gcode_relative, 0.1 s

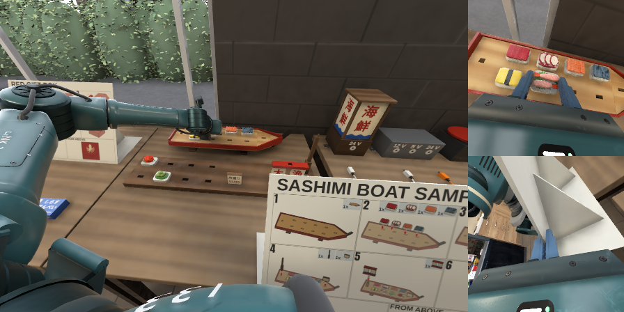R 337 -363 907, -47 77 -44, 83 21 -51, 3. L 645 318 852, 75 19 -64, 24 -97 0, 51. Base. Head 20 40. Camera 110 29 1219, 73 26 -64, 34 -94 0

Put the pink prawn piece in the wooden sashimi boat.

T1 G91 G1 X0.0 Y0.0 Z0.0 A0.0 B0.0 C0.0 S0.4
T2 G91 G1 X0.2 Y0.0 Z-1.1 A0.0 B0.0 C0.0 S39.7
